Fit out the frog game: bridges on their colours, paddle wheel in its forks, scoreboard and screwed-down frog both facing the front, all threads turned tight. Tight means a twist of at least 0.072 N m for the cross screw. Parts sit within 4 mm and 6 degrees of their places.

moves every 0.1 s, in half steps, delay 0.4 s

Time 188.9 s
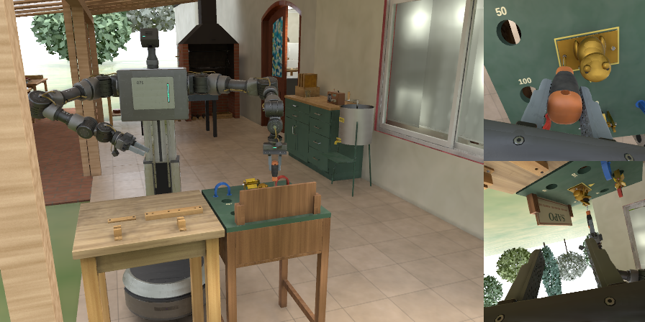C516 R387623707590542488514500599051e268566710 L537648714500600500402500521033e533556770

L502512498500636502500
L500512498500636502500
L500512498498638502500
L500512498498636502500
L500512500498636502500
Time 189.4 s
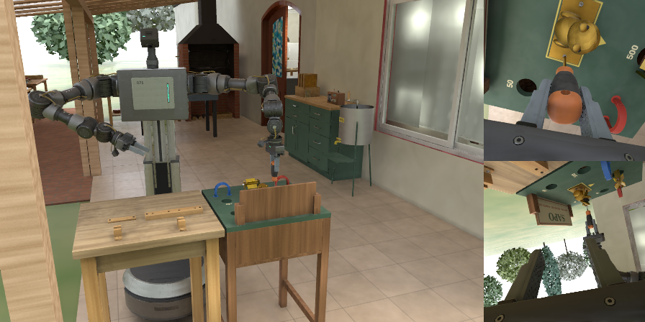C516 R387623707590542488514500599051e268566710 L537648714500600500474500596033e532554769

L498512500498638502500
L498512500498638502500e503506506
L500512500500638502500e502504502
L500512500500636502500e504504504
L500512500500636502500e504504504
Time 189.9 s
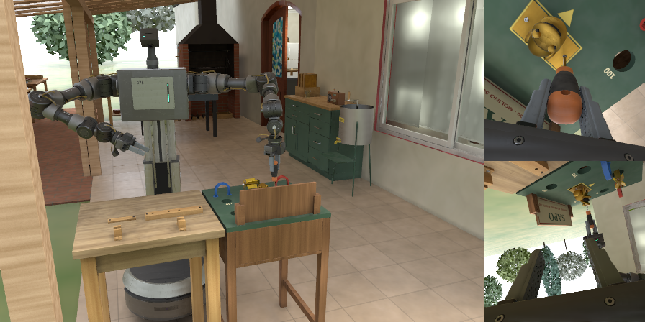C516 R387623707590542488514500599051e268566710 L537648714500600501573499568033e532551767

L500512500498634502500e505506508
L502512502500636504500
L502512502500636504500
L502512500500628502500
L502512500500588502500
